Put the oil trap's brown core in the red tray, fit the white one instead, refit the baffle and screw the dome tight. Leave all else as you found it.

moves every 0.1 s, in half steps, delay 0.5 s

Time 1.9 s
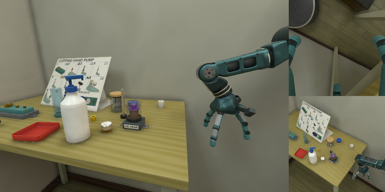C514 R570564365500600500404500526148t500416653i573542653m427542653e613481358

hold
R495496503500496502500t500506500i495497500m505497500
R489488506499492504500t500512500i490494500m510494500
R478480510499484506500t500511500i490494500m510494500
R467470514498476510500t500509500i491495500m509495500
R461464515498470512500t500506500i491495500m509495500
R463462516498468510500t500505500i491495500m509495500
R463460514500466510500t500505500i491495500m509495500
R465460512500466510500t500507500i491495500m509495500
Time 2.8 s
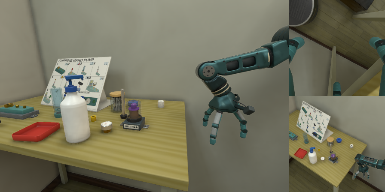C514 R568562367497600499402497520131t500426653i564537653m436537653e612480358

R470462511501466508500t500508500i491495500m509495500
R472460511501466506500t500508500i491495500m509495500
R474460512499466506500t500508500i496498500m504498500
R474460512499466506500t500508500i496498500m504498500
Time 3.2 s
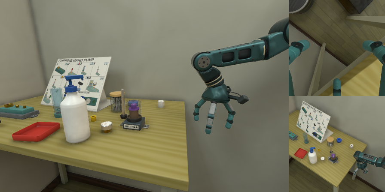C514 R560554370491599497400491499113t500433653i555532653m445532653e610476359

R478462510501466504500t500508500
R480462509501464504500t500501500i492495499m508495499
R481460507499464504500t500513498i479488495m521488495
R482460507500466502500t500504499i497498499m503498499
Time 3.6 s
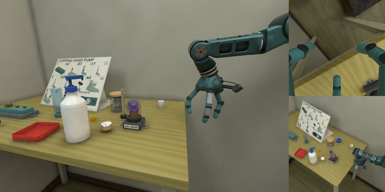C514 R553544372486599493406484470089t500443653i544525653m456525653e608472359

R486460508502466502500t500501500i507504501m493504501
R488460508502466502500i512507502m488507502
R493460507500466502500
R495460505500466500500
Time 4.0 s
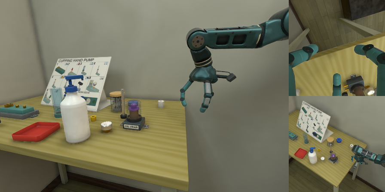C514 R549537374485598489416481449078t500449653i539523652m461523652e607470359

R497462504502464502500t500499500
R498462502501464504500
R500466502503468507500
R500468502504472513500
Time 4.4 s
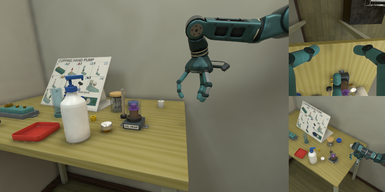C514 R546528376487598486433480429078t500452653i541523652m459523652e606468359

R502476502506478513500
R504484503504486511500
R502490500503494507500
R500498500502498502500
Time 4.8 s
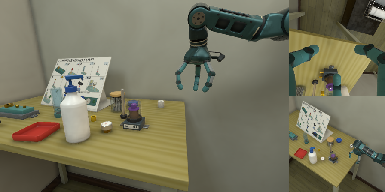C514 R545518376488598483457480412080t500451653i542524652m458524652e608471359

hold
hold
hold
R502498500500494500500
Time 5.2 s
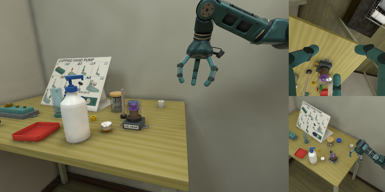C514 R545514377482597485469480407080t500451653i542524652m458524652e611478358

R502498500500486498500
R502498498501478496500
R504498499503470496500
R504498499503466496500
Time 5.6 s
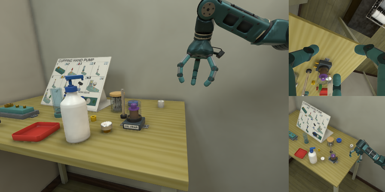C514 R545515377482597485470480407080t500451653i542524652m458524652e611478358

R505498497503464496500
R507496497503464496500
R507498497501464496500
R504498499501464496500
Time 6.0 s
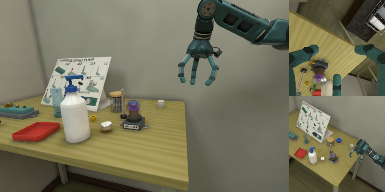C514 R546514377486598483482481404080t500451653i542524652m458524652e611478358

R504496499501464496500
R506496499501464496500
R506498499501464496500
R504498499501464496500
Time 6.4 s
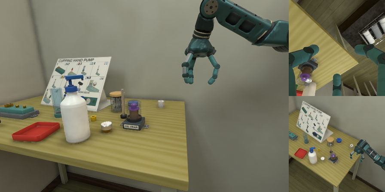C514 R547514376495598482511483402080t500451653i542524652m458524652e612479358

R504498499501464496500
R506496499500464498500
R507498497500464498500
R505498497498466498500
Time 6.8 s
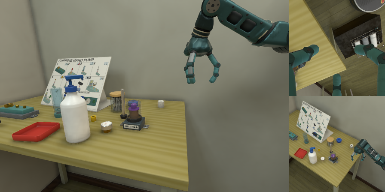C514 R549513376503598483537483409080t500451653i542524652m458524652e613480358

R505498497499470496500
R504498499500476498500
R502498498500484498500
hold
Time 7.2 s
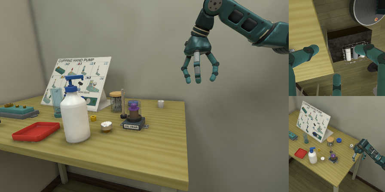C514 R550512376509598485558482421080t500451653i542524652m458524652e613481358

R500500500500498500500
hold
hold
hold
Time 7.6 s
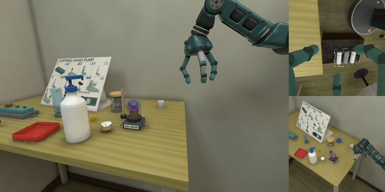C514 R551512375515598487574480435080t500451653i542524652m458524652e614481359

B507500498
B518500495
R496502501 B531500491
B541500487
B551499484
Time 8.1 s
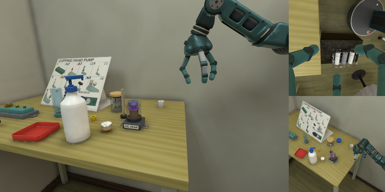C514 R551512375515598487574480436080t500451653i542524652m458524652e614481359

B558499482
B562499483
B563499483
B561499482
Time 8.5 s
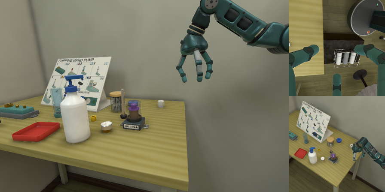C514 R544511380514598487573481435080t500451653i542524652m458524652e602481364

B557499483
B551499486
B542499489
B531500492
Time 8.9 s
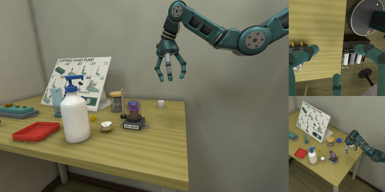C514 R523512394514598486570480431080t500451653i542524652m458524652e585481374

B519500495
hold
hold
hold
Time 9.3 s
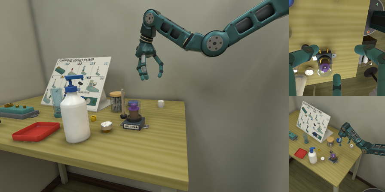C514 R500512412514598485566480427080t500451653i542524652m458524652e559481390

hold
hold
hold
hold
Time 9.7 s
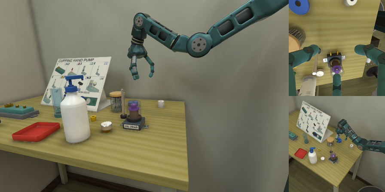C514 R494512417514598485565480427080t500451653i542524652m458524652e554481392

hold
hold
hold
R498504489500506500500t500501500i499499500m501499500
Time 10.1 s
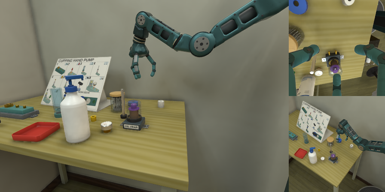C514 R495512417513598485565480427080t500451653i542524652m458524652e555481392

R492510476500514500500t500505499i494497499m506497499
R489514457500524500500t500501500i499500500m501500500
R490516443502532500500
R487518435502536500500
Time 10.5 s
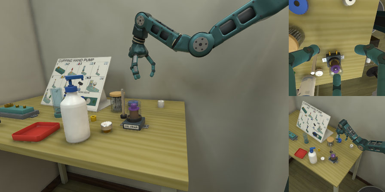C514 R495512417513598485565480427080t500451653i542524652m458524652e555481392

R488520433500538500500
R487520435500538500500
R487520437500536500500
R485520436500536500500
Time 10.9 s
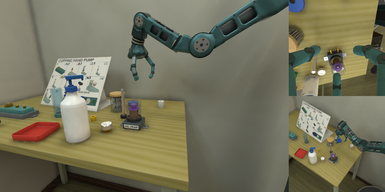C514 R493514410511598484555481418074t500454652i539523652m461523652e554483387

R487520437500538500500
R490522443500538500500
R492524456502536500500
R493526470500536500500
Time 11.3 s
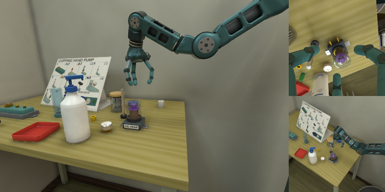C514 R490518395506598482529481406077t500453653i541523652m459523652e552483378

R495530483500538500500
R497532491500538500500
R499532496500536500500
R501532496500536500500
